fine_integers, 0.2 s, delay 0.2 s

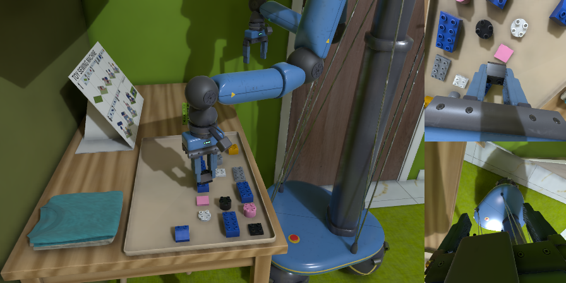R 327 -266 158, 0 0 -100, -63 -78 0, 94. L 369 505 77, 0 1 -100, 81 59 0, 30. Base. Camera 194 1153 574, 20 -84 -51, -98 -22 -2
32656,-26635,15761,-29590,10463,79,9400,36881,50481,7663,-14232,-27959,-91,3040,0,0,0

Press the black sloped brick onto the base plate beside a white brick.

32644,-26638,15763,-29583,10460,77,9400,39488,40727,7356,-11128,-29391,-69,141,-4,-2,-1
